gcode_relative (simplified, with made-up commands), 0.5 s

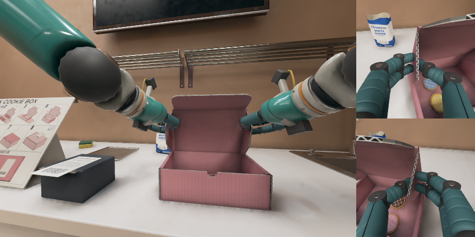R 567 -118 1076, 89 26 -38, 28 -96 -1, 0, tips 0 -10 144, 12 8 145, -12 5 145. L 567 103 1073, 89 -25 -38, -27 -96 0, 0, tips 0 7 143, 12 -8 145, -12 -9 146. Base. Head 9 2. Camera 197 15 1108, 99 16 -3, 16 -99 0

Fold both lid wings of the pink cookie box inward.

T1 G91 G1 X-0.1 Y8.3 Z-0.7 A-0.3 B0.4 C-2.4 S0.0
T1 M100 (index) 0.0 1.3 0.8
T1 M100 (middle) 0.0 4.7 3.2
T2 G91 G1 X-0.1 Y-8.2 Z0.0 A0.2 B0.6 C2.1 S0.0
T2 M100 (thumb) 0.0 -0.9 -0.3
T2 M100 (index) 0.0 -1.6 0.7
T2 M100 (middle) 0.0 -3.1 1.6
